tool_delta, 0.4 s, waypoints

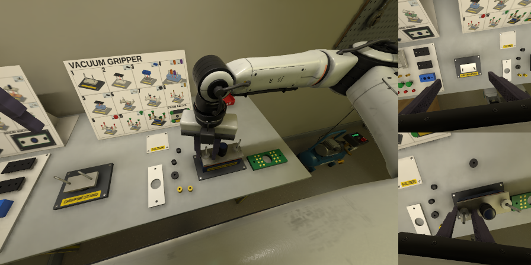R 23 379 216, 0 100 -1, 99 0 -13, 38. L -402 200 164, 0 100 0, 97 0 24, 128. Base. Head -14 51. Camera 1284, 0 78 63, 100 0 0

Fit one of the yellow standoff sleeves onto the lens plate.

R500499463500500463500 L500500500 B500500500 E500499
